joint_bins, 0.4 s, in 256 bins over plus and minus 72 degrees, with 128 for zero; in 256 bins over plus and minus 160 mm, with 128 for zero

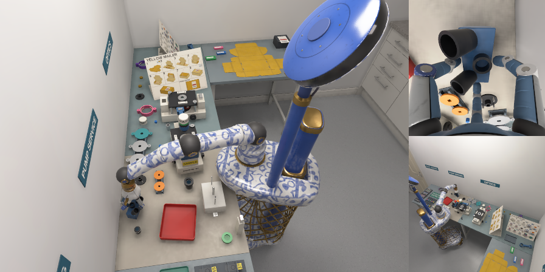R joints -38 72 -17 50 19 61 51, 597 325 843, 0 0 -100, 88 -47 0, 66, tips 0 -41 147, 36 20 147, -35 21 147. Torso joints 592. Base. Camera 110 885 2093, 14 -65 -75, -98 -22 0

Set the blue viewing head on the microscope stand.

128 128 128 128 128 128 128 99 128 133 128 125 126 128 131 125 128 128 128 128 128
